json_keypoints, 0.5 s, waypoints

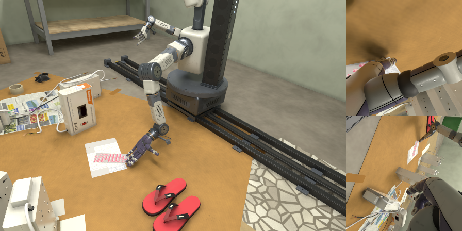R 641 -133 389, 63 55 -55, -75 63 -23, 72, tips 15 -12 123, 15 105 124, 6 44 74, -10 40 66, -22 39 59. L 40 789 120, 32 92 22, -16 -17 97, 96, tips 123 -4 33, 24 -136 105, 2 -156 99, -18 -145 97, -39 -123 85. Base. Camera -522 1522 962, 35 -76 -55, -89 -46 7
{"right": {"points": [565.6, -199.0, 454.4, 675.4, -161.4, 399.3, 607.1, -103.9, 378.6], "thumb": [15.3, -12.2, 123.0], "index": [15.3, 105.1, 123.6], "middle": [6.1, 43.8, 74.1], "ring": [-9.6, 40.0, 65.9], "little": [-21.5, 39.2, 59.4]}, "left": {"points": [1.6, 678.1, 94.1, 30.6, 778.6, 176.7, 49.3, 798.9, 64.0], "thumb": [122.7, -3.9, 33.2], "index": [24.2, -136.3, 105.2], "middle": [1.9, -156.1, 99.0], "ring": [-18.0, -144.9, 97.4], "little": [-39.2, -123.4, 84.7]}, "base": [0.0, 0.0, 0.000]}

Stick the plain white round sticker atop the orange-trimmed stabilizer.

{"right": {"points": [565.5, -199.0, 454.4, 675.3, -161.5, 399.3, 607.1, -104.0, 378.6], "thumb": [15.1, -12.5, 122.9], "middle": [6.1, 43.8, 74.2], "ring": [-9.7, 40.2, 65.6], "little": [-21.4, 39.2, 59.4]}, "left": {"points": [63.1, 643.0, 115.5, 92.8, 743.2, 198.2, 113.0, 762.9, 85.6], "thumb": [123.1, -3.9, 32.8], "index": [24.2, -137.3, 104.2], "middle": [4.4, -156.4, 98.9], "ring": [-17.9, -144.9, 97.4]}}
